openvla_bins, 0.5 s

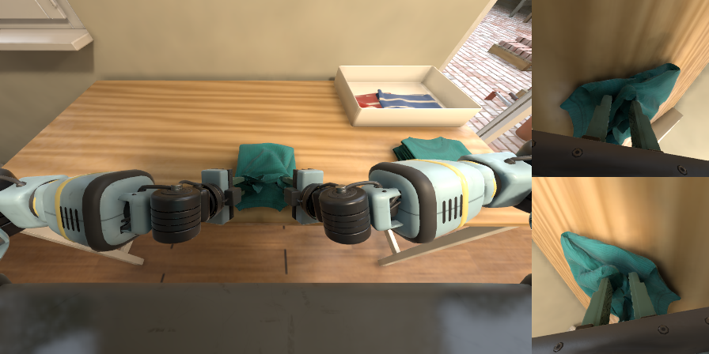R 58 25 473, -31 -16 94, 0 99 17, 24. L -70 24 470, 32 -15 93, 0 -99 -16, 24. Base. Head 0 55. Camera 1238, 0 -57 -82

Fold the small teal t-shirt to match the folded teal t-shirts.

129 138 111 111 128 128 55 127 138 112 111 128 128 57 128 128 128 128 128
